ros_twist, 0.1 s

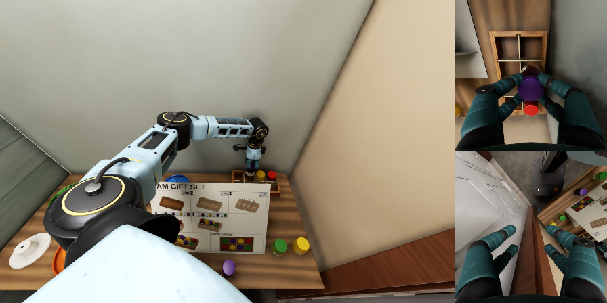R 261 -229 497, 0 0 -100, 0 100 0, 45, tips 19 -31 131, 19 30 131, -19 30 131, -19 -30 131. L 550 270 136, 0 0 -100, 80 60 0, 19, tips 19 17 130, 19 -19 130, -19 -19 130, -19 18 130. Base. Head 40 45. Camera 114 52 707, 54 45 -71, 64 -77 0

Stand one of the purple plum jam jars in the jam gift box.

right_twist: {linear: {x: 0.000, y: 0.000, z: 0.000}, angular: {x: 0.00, y: 0.00, z: 0.00}}
right_gripper: {position: 0.045}
right_thumb: {thumb_x: 0.000, thumb_y: 0.000, thumb_z: 0.000}
right_index: {index_x: 0.000, index_y: 0.000, index_z: 0.000}
right_middle: {middle_x: 0.000, middle_y: 0.000, middle_z: 0.000}
right_ring: {ring_x: 0.000, ring_y: 0.000, ring_z: 0.000}
left_twist: {linear: {x: -0.003, y: -0.009, z: -0.056}, angular: {x: 0.00, y: 0.00, z: 0.00}}
left_gripper: {position: 0.005}
left_thumb: {thumb_x: 0.000, thumb_y: 0.000, thumb_z: 0.000}
left_index: {index_x: 0.000, index_y: 0.000, index_z: 0.000}
left_middle: {middle_x: 0.000, middle_y: 0.000, middle_z: 0.000}
left_ring: {ring_x: 0.000, ring_y: 0.000, ring_z: 0.000}
cmd_vel: {linear: {x: 0.000, y: 0.000}, angular: {z: 0.00}}
head: {pan: 0.00, tilt: 0.00}
